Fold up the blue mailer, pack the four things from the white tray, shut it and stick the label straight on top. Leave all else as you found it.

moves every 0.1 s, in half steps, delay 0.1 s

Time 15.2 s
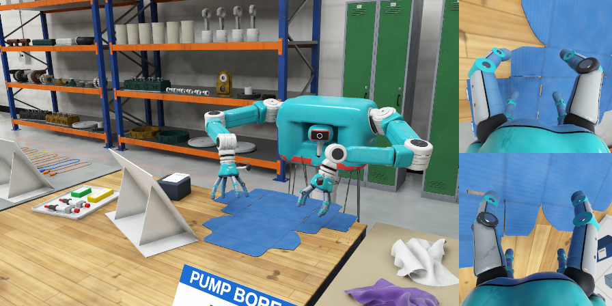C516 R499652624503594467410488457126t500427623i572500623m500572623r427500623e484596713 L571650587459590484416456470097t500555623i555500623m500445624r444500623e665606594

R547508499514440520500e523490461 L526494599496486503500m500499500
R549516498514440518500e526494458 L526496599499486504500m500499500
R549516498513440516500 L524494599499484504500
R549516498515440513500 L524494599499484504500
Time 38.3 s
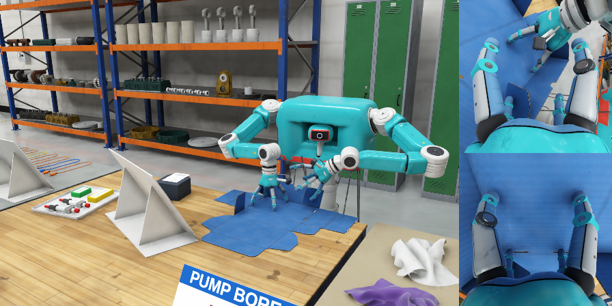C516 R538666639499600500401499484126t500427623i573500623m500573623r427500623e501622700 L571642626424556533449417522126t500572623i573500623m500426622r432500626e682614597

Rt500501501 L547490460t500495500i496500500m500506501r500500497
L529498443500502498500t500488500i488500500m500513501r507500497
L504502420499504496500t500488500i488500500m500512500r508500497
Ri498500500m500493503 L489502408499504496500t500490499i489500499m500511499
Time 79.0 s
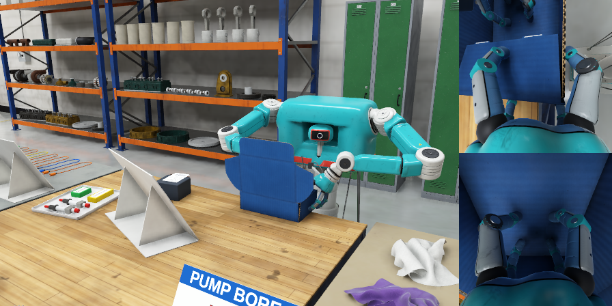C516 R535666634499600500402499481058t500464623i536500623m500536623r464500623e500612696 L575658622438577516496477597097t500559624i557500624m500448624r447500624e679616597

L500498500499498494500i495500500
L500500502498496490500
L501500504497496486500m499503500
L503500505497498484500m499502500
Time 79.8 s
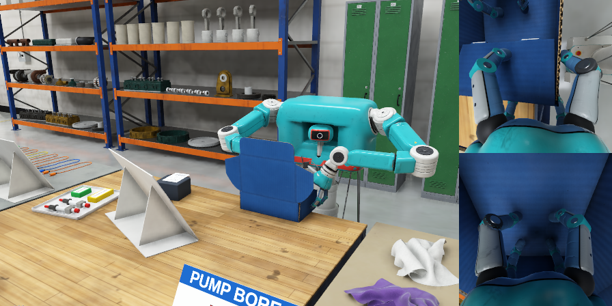C516 R535666634499600500402499481058t500464623i536500623m500536623r464500623e500612696 L576658624451586510490483598084t500551624i554500623m500454624r454500624e672613596

L505504503501498484500i489501500
Rr498500501 L502504502501498484500i490501500r502500500
L502504502500498482500t500496499i486501499m500506499r506500499
L505504503500498480500t500493499i486500499m500506499r506500499
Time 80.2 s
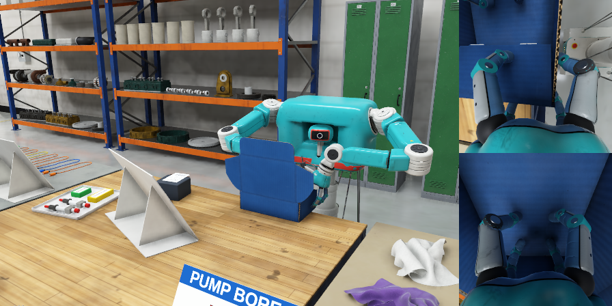C516 R535666634499600500402499481058t500464623i536500623m500536623r464500623e500612696 L577658624461592509486484598075t500547624i550500623m500458623r458500623e666611595

L504504501500498482500t500492499i487500499m500506499r507500499
L504502501501498485500t500492500i487500499m500506500r506500500
L504502501503498485500t500493500i488500499m500506500r506500500
L504502501503500485500t500493499i487500498m500507499r507500499
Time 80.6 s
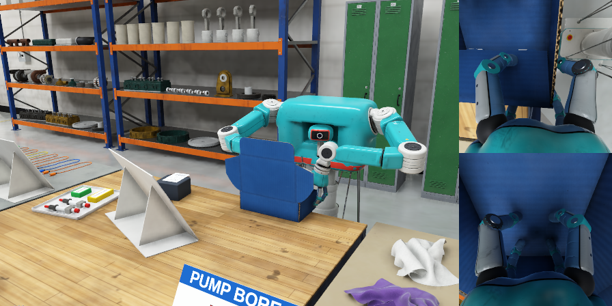C516 R535666634499600500402499481058t500464623i536500623m500536623r464500623e500612696 L578659625472596509483486598062t500540623i543500623m500465622r464500622e661609595

L504502499501500484500t500492499i485500498m500508499r508500499
L504502499498500482500t500491498i485500497m500510498r509500498
Rt500500499r498500502 L504500501497500486500t500490498i485500497m500510498r510500498
L504498501494498489500t500489498i486500497m500510497r510500497
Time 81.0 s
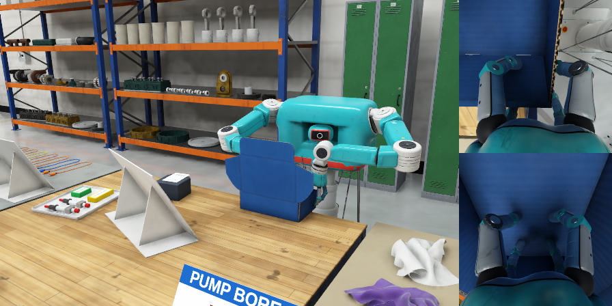C516 R535666634499600500402499481058t500464623i536500623m500536623r464500623e500612696 L580660626484598510482488598048t500534622i534500622m500472621r472500622e656608595

L502494502491498486500t500489498i486500497m500511497r511500497
L502492500488500482500t500489497i486500496m500511496r511500496
Rt500500501 L502494500491500486500t500489497i486500496m500512496r512500496
L502494500494500489500t500489496i485500495m500513495r513500495
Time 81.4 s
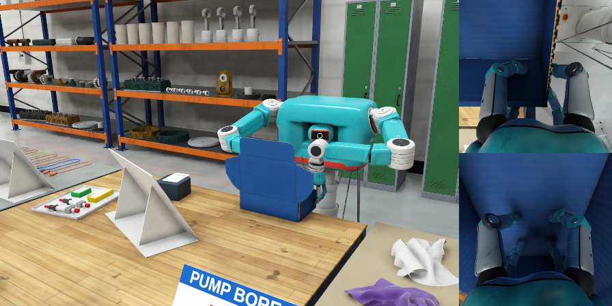C516 R535666634499600500402499481058t500464623i536500623m500536623r464500623e500612696 L581659626495600503480496598034t500526622i526500621m500479620r479500620e650605596

Rm500505502 L504492501t500489496i483500494m499513495r513500495
L506492501t500489496i480500492m499513494r513500494
L506492501i477500490m499514494r513500494
L506490501t500491496i474500488m500514493r513500493
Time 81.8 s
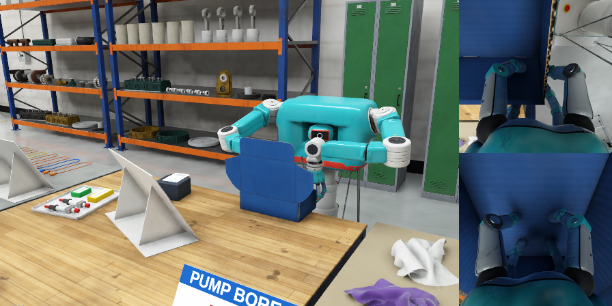C516 R535666634499600500402499481058t500464623i536500623m500536623r464500623e500612696 L582659626499600500481500598026t500522621i528500623m500482620r482500620e648604596

L506490499i472500486m500514493r513500493
Ri501500500 L506490499t500493497i471500485m500515492r513500493
Ri501500500 L504488499i469500483m500516490r513500492
L504486497i468499482m501517490r513500492
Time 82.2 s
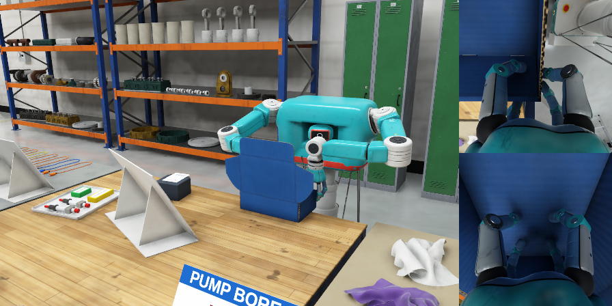C516 R536666634499600500402499481058t500464624i535500623m500536623r465500623e500612696 L583658627499600500481499598019t500516619i528500623m500484620r486500619e649604596

L502488498t500496498i467499481m501519489r513499492
Rr497500502 Lt500493496i471500484m500519488r514500491
Lt500494496i473500485m500521487r513500491
Lt500494496i472500484m500522486r514500491
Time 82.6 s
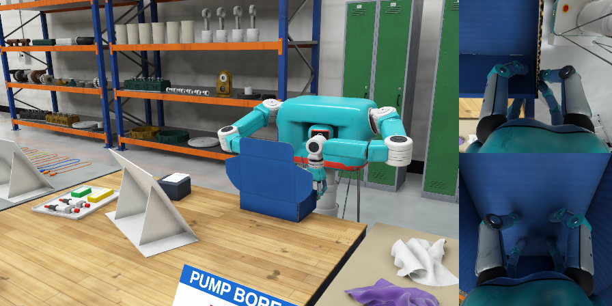C516 R536666633499600500402499481059t500464624i536500623m500536623r465500623e500612696 L583657627499600501481499598016t500512617i524500621m500483620r489500617e649603595

Rm500504501 Li471500483m500523485r515500490
Rr496500502 Lt500494496i470500482m500524484r516500489
Rt500500499 L502492498i469500481m500525483r517500488
L502488498t500493495i468500480m500525482r518500487
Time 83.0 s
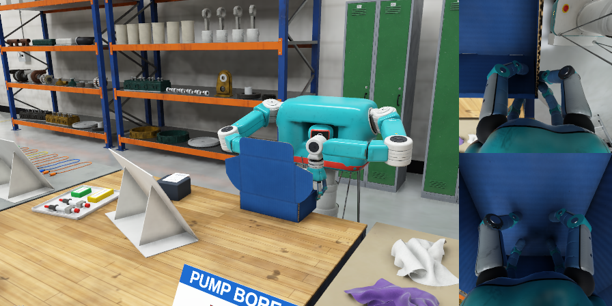C516 R536666633499600500402499481059t500464624i536500623m500536623r465500623e500612696 L583657627499600500481499598015t500511616i524500622m500483620r489500617e649603595

Ri499500500 L502484500t500492495i467500479m500526481r518500486
L502486500i466500478r519500486
Rm500503501 Lm500526481
Rt500500501r495500502 L500492498
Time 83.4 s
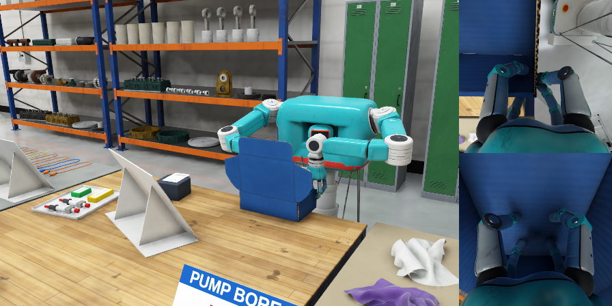C516 R536665633499600500402499481059t500464623i536500623m500536623r465500623e500612696 L583655627499600500481499598011t500508615i523500621m500483620r491500616e649602595

hold
Ri499500501
hold
hold
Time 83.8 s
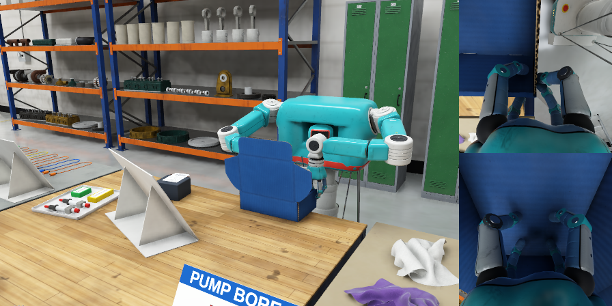C516 R536665633499600500402499481059t500464623i536500623m500536623r465500623e500612696 L583655627500600500480499598011t500508615i523500621m500483620r491500616e649602595

Rr494500502 L500486498
Rm500502501 L500482498
Rr494500501 L500484498t500496497r515500488
Li469500479
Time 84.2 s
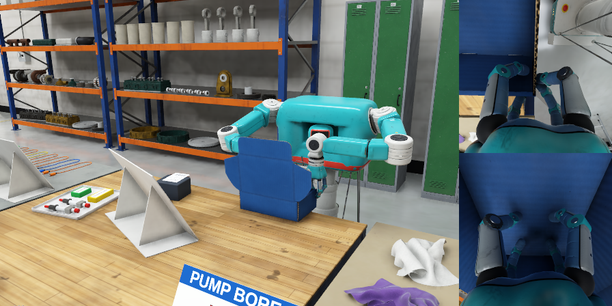C516 R536665633500600499402500481059t500464623i536500623m500537623r465500623e500612696 L583654627500600501480499598010t500507614i522500621m500484620r493500616e649602595

hold
Rr493500501
hold
Rm500501501
L500492500
L500502500
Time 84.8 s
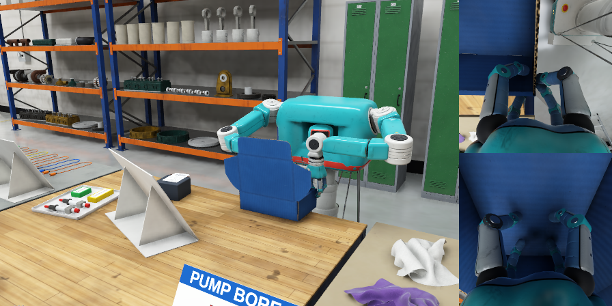C516 R536665633500600499402500481059t500464623i536500623m500537623r465500623e500612697 L583654627500600501480499598010t500507614i522500621m500483620r493500616e649601595

L500512500t500497498i469500480r514500489
L496512501t500503502i477500488m500518489r506500496
Rr493500502 L495512503t500513507i494500498m500501499r491500504
L493524504t500519508i505500502m500490502r480500507
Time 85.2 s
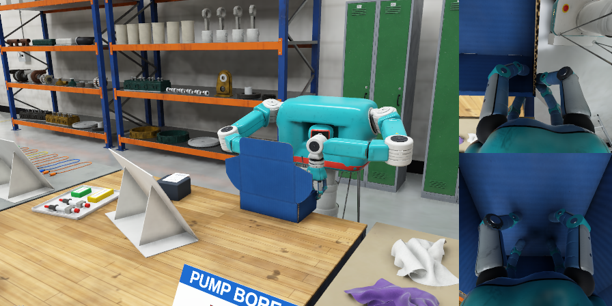C516 R536666633499600499402499481059t500464623i536500623m500537623r465500623e500612696 L583656627499600500480500598011t500508615i522500621m500483620r493500616e649603595

Rm500500501 L495534503t500506505i497500500m500503500r495500504
Rt500500499 L498526502t500489495i482500492m500521491r515500493
L502508500t500475487i467500480m500535479r533500479
L504500497t500478485i465500476m500537474r530500477
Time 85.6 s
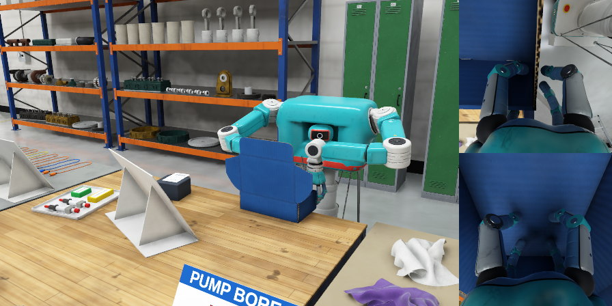C516 R536666633499600499402499481059t500464623i536500623m500537623r465500623e500612696 L582660627499600500480500598026t500517621i523500622m500478622r486500620e648605596

L504498499t500488492i465500476r523500482
Rt500500501 L504494497i466500477m500534475r521500483
R499520506r492500503 L500490498t500494496i479500486m500528480r516500487
Rm500499501 Lt500491494i479500486m500530477r519500484
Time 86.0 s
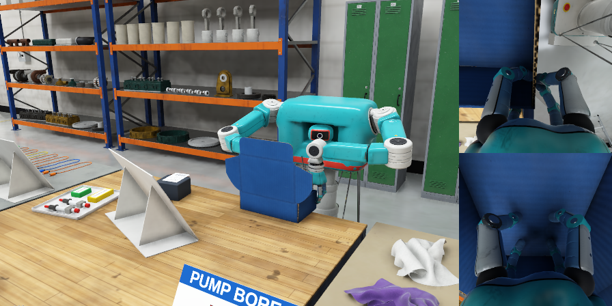C516 R536666633499600499402499481059t500464623i536500623m500537623r465500623e500612696 L583660626500600500480500598008t500506615i511500617m500484620r496500616e649605596

L500490500
Ri500500499
hold
Rt500500499
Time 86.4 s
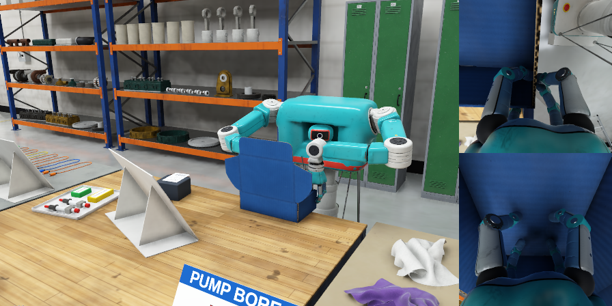C516 R536665633499600500402499481059t500464623i535500623m500536623r465500623e500612696 L583660626500600500480500598009t500507615i511500617m500484620r496500616e649605596

Li478500485
R499518506t500501500m500499500r497500501
R499498506t500509498i489500498m500487497r511500497
R504476501t500516496i479500494m500477493r522500493
R530448476497502495500t500523491i468500486m500467485r534500485e514474479
R555432452494502491500t500521491i471500486m500471485r530500485e534464458
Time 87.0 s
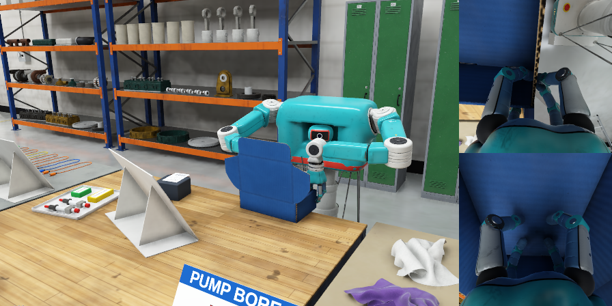C516 R536664633499600501402500481041t500472621i527500621m500526621r473500621e500611696 L583659626500600500480500598008t500507615i510500617m500485620r496500616e649604596

R568430441494502491500t500513495i484500493m500484493r516500493 Lt500496498i486500491m500523485r512500491
R565434440494502491500t500487508i516500511m500516511r482500511 Lt500498499i488500493m500521487r510500493
R567436439492502491500t500486509i519500511m500517511
R572444440492502491500i514500508m500513507r486500508 Lt500497498
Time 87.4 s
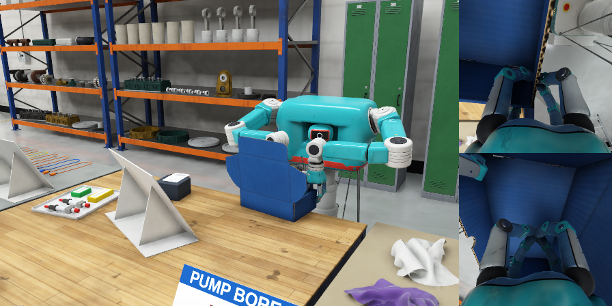C516 R549650621506600497402505482008t500488617i508500615m500509615r493500615e510603686 L583659626500600500480500598009t500507616i510500617m500485620r495500616e649604596

R579466439494502491500t500500501i500500501m500500501r500500501
R576488444494502493500t500500501i501500501m500501501r499500501
R547496468t500504498i495500498m500495498r505500498
R514498491t500500501i502500501m500502501r498500501
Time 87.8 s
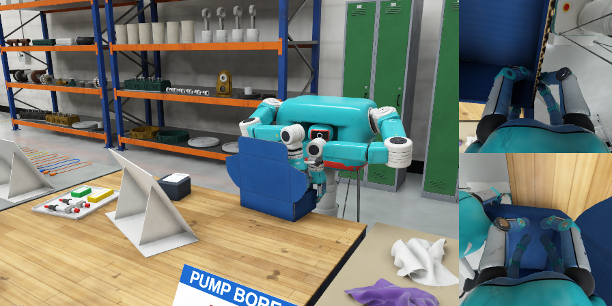C516 R565642608512599492402511484028t500478623i520500622m500520622r481500622e527598676 L583659626500600500480500598009t500507616i510500617m500485620r495500616e649604596

hold
R500498502t500502501i500500501m500500501r500500501
Rt500505498i493500498m500493498r507500498 Li488500492
Rt500505499i496500500m500496500r504500500
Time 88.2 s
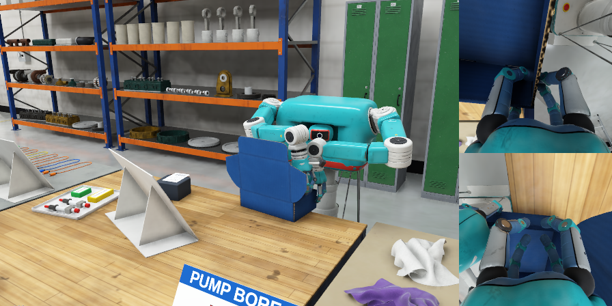C516 R567642606512599491402511484027t500480623i520500623m500520623r480500623e529598675 L583659626500600500480500598009t500507616i510500617m500485620r495500616e649604596

Rt500506498i493500497m500492497r508500497
Rt500513494i483500491m500483491r517500491
Rt500502500i496500499m500496499r504500499
Rt500505497i491500496m500491496r509500496
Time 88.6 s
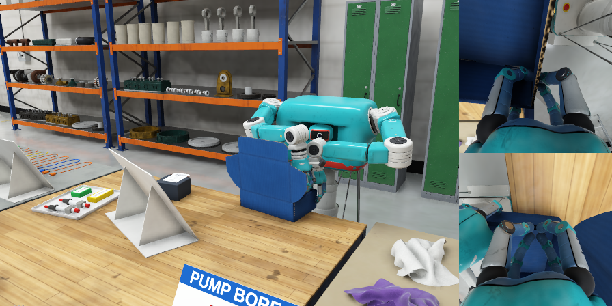C516 R567642606512599491402511484004t500490619i508500618m500508618r492500618e529598676 L583659626500600500480500598009t500507616i510500617m500485620r495500616e649604596

Rt500495503i506500504m500505504r495500504
Rt500505497i493500496m500492496r508500496
Rt500497503i505500504m500505504r494500504
Rt500503499i495500498m500495497r505500497
Rt500496503i505500504m500505503r494500503
Rt500502499i496500498m500495498r505500498
Rt500500502i502500503m500502503r498500503
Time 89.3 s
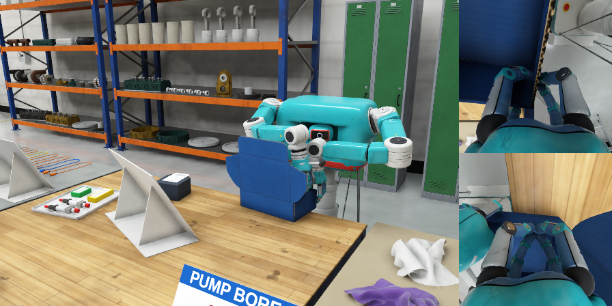C516 R567642606512599491402511484008t500489622i509500621m500510621r491500621e529598676 L583659626500600500480500598009t500507616i510500617m500485620r495500616e649604596

Rt500506497i492500496m500492496r508500496 Lm500520488
Rt500513492i481500487m500481487r519500487
Rt500502502i498500502m500498502r502500502
Ri501500503m500500503r499500503
Rt500501502i500500502m500499502r500500502
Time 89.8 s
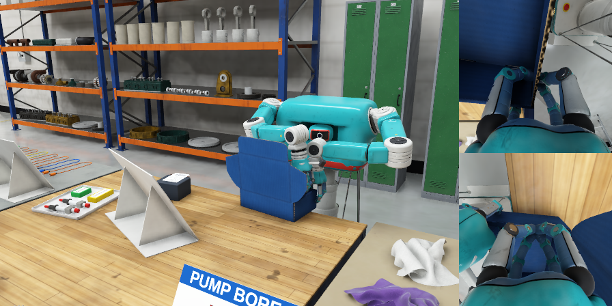C516 R567642606512599491402511484003t500492622i507500622m500508623r493500622e529598676 L583659626500600500480500598009t500507616i510500617m500485620r495500616e649604596

Rt500505500i495500500m500494500r505500500
Rt500504498i495500498m500494497r505500498
Rt500506497i493500497m500492496r507500497
R500500502t500507497i492500496m500491495r508500496
R500508502
R500516502t500506497
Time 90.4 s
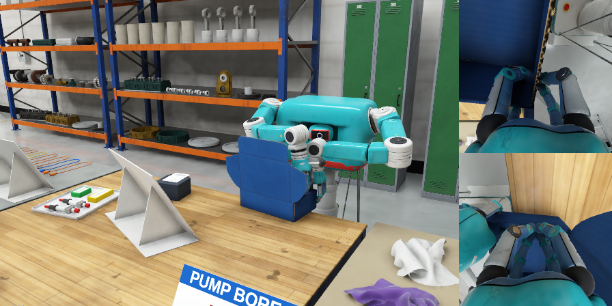C516 R567642606512599491402511484002t500493624i507500624m500507624r493500624e529598676 L583659626500600500480500598009t500507616i510500617m500485620r495500616e649604596

R502518502
R502516502
Lt500495497i486500490m500522486r512500491
Ri493500496m500493496r506500496 Lt500493495i482500487m500525483r515500488
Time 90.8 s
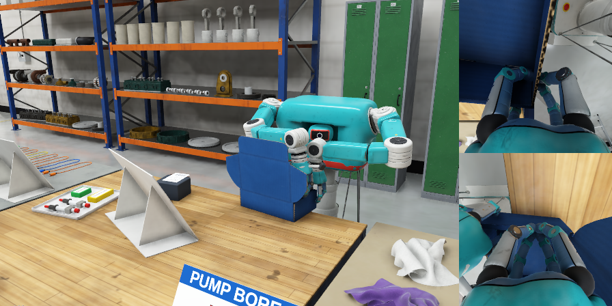C516 R567645606512599491402511483001t500493624i507500624m500507624r494500624e529600676 L583660626500600500480500598009t500507616i511500618m500485620r495500616e649604596

R500508500 Lt500491494i480500484m500528480r518500485
Rt500505497 Lt500490493i478500483m500529478r519500484
Ri494500497r506500497
R500508502
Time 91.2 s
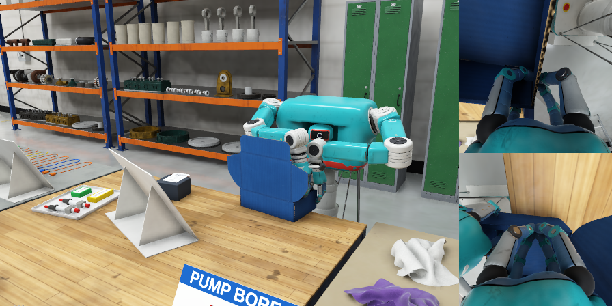C516 R567646606512599491402511483001t500493624i507500624m500507623r493500623e529600676 L583660626500600500480500598008t500507616i511500617m500485620r496500616e649604596

R500514502m500494497
R500518502
R500522502r505500497 L500498500
R500524500r505500498 L500500500
R500524500m500495498
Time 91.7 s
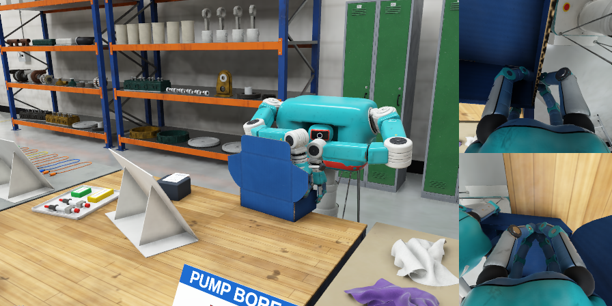C516 R567646607512599491402511483000t500493624i507500624m500506622r494500622e529600676 L583660626500600500480500598008t500507616i511500618m500485620r496500616e649605596

Rr504500498
Ri494500496 Li478500482
Rt500504497m500496498
Ri495500497
Rr503500499
Ri495500497 Lt500493496i484500489m500522487r514500490
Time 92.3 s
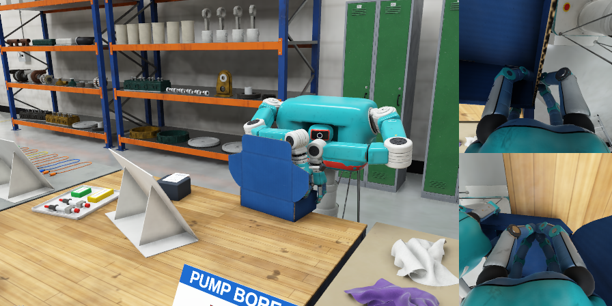C516 R567646606512599491402510483000t500492623i507500623m500506621r494500621e529601676 L583660626500600500480500598008t500507616i511500617m500485620r496500616e649605596

R498522500m500497499 Lt500498499i495500497m500507497r504500497
R498524500t500504498 Lt500501500i501500500m500499500r499500500
Lt500502500i502500500m500498500r498500500
R500518500r502500499 Lt500503500i503500500m500497500r497500500
R500500500 Li503500500
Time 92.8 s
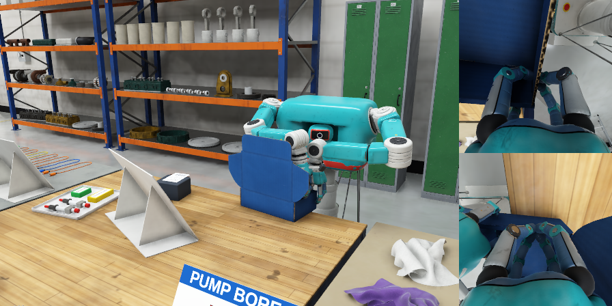C516 R567647606512599491402511483001t500493623i507500623m500507621r494500621e529601676 L583660626500600500480500598013t500509616i512500618m500483621r493500617e649605596

R500486500m500498499 Li503500500m500498499
R500484500m500497499 Li502500500r499500500
Rr503500499 Li500500501m500500499
Rt500501500i499500500m500503501r496500501 Lt500503502i501500502m500499501r494500502
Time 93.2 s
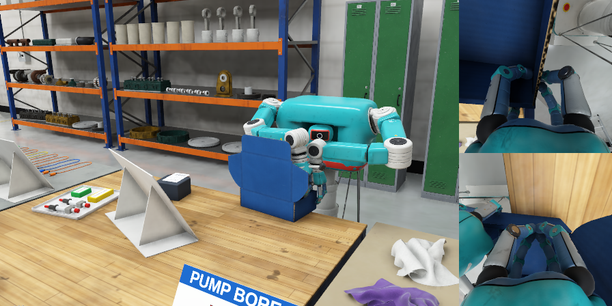C516 R567645606512599491402511484002t500493623i507500623m500508622r493500622e529600676 L583660626500600500480500598017t500511616i515500618m500480620r491500617e649605596

Rt500502500m500502501r497500501 Lt500508504i505500503m500497502r490500504
Ri498500500r498500501 Lt500510505i507500503m500496502r488500505
Lt500509504i507500503r490500504
Rm500499500r501500500 L503498504t500507503i505500502m500497501r493500503
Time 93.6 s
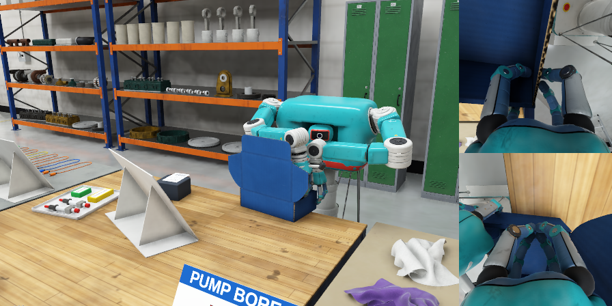C516 R567645606512599491402511484004t500492624i508500624m500510623r490500623e529600676 L583660626500600500480500598025t500517620i519500621m500478622r483500620e649604596

Rm500498500r502500500 L503498505r495500502
Rt500501498i498500498m500499499r501500499 Li502500501
Rt500503497i495500496m500497497r503500497
hold
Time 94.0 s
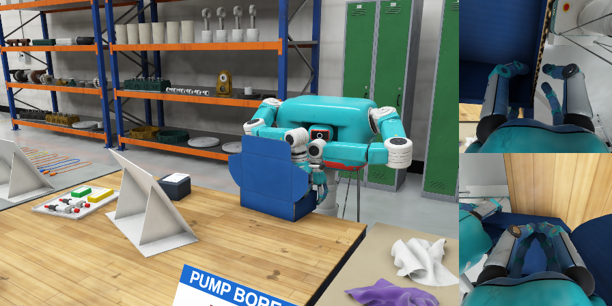C516 R567645606512599491402511484004t500492623i507500624m500509623r491500623e529600676 L583660627500600500480500598035t500524623i524500623m500476623r476500623e649605596

Rm500498498r503500498 Lt500501500i501500500
R500488502i496500498r502500499
R500474502e496482499
R476472523500502502500t500500499i499500499m500500499r501500500e464488512
R438480556503504504500t500493500i506500500m500506501r494500501e421502533
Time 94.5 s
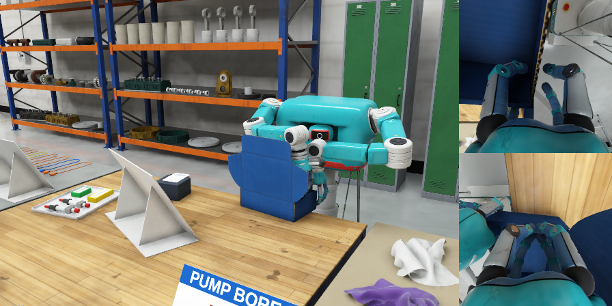C516 R567642607512599491402510484003t500493622i507500622m500509621r491500621e529598676 L583660627500600500480500598036t500525623i525500623m500476623r476500623e649605596

R411488575505504505500t500486501i514500501m500512502r488500502e399512553
R407492582505504505500t500486501i515500501m500513502r488500502e402510559
R416494587507506507500m500509501r491500501e409506566
R423494593507506507500t500497500
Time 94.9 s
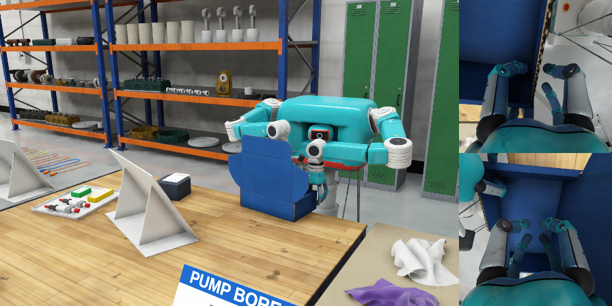C516 R548640623508599494401507487027t500479623i519500623m500519623r481500623e509599686 L583660627500600500480500598036t500525623i525500623m500476623r476500623e649605596

R450498604506504507500i502500500m500501500
R485504615506504507500
R510508620507506505500t500501500i499500500
R523512620507506505500e463490548
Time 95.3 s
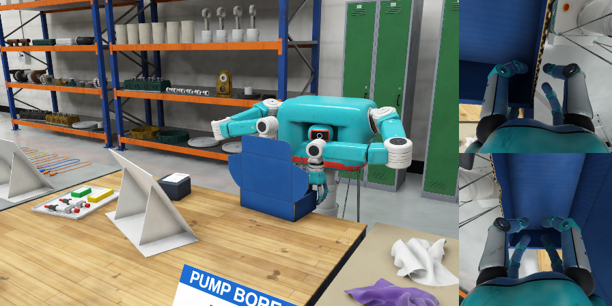C516 R539641647502600497400502492031t500478623i522500623m500522623r478500623e493601700 L583660627500600500480500598036t500525623i525500623m500476623r476500623e649605596

R520524590505504505500r501500500e474486534 L500494498500504500500
R510538541t500501500i499500500m500499500 L499488494500512500500
R506550509 L498482490500518500500
R502552500 L498482490500518500500
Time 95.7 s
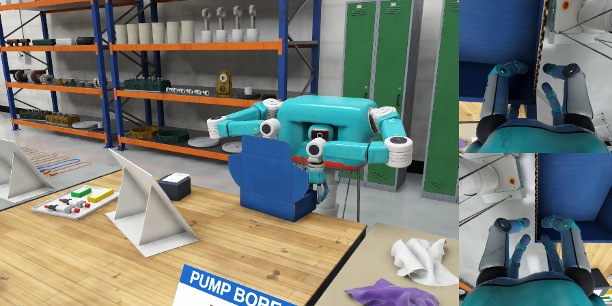C516 R542648662500600500400500494029t500479623i521500623m500521623r479500623e488601708 L583659626500600500486500599036t500525623i525500623m500476623r476500623e649604596

R491536496 L490486492500512500500
R474516491500498500500 L476492493
R456502485500496500500 L462496492498498500500
R445498483500494500500 L452498487498494500500
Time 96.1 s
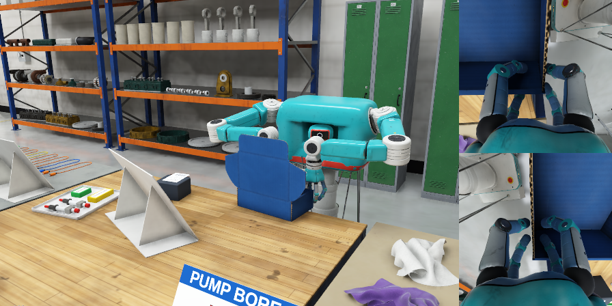C516 R538655660500600500400500493027t500479623i521500623m500520623r479500623e487606710 L579657624500600501493499600036t500525623i526500623m500476623r476500623e647602596

R439498480498494500500m500502501 L448498486500494500500i499500500
R434498477498494500500 L442498485500494500500
R430498476500494500500 L440498486500494500500
R432498477500494500500 L440498486500494500500i498500500
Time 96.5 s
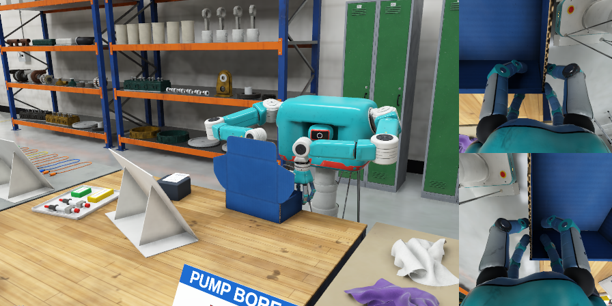C516 R524654655500600500401500488028t500479623i521500623m500521623r479500623e485604715 L567657620500600501489500599036t500525623i526500623m500476623r476500623e638602599

R434498479500494500500 L442496485498494500500
R438498478500496500500 L446498487498494502500
R445500481498496500500 L452498487498494502500i498500499
R454500485498496500500 L459498490
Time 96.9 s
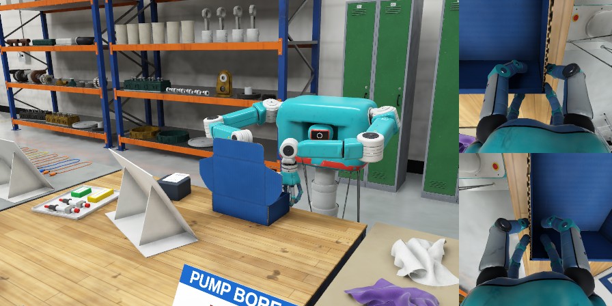C516 R510654650500600501401500484028t500479623i521500623m500521623r479500623e483602717 L554657617500600500484500599036t500525623i526500624m500476623r476500623e627601604

R467482490m500502500 L472476493500498500500i497500499
R485452497 L489444498
R498432500 L500422500
R504428501 L502418502
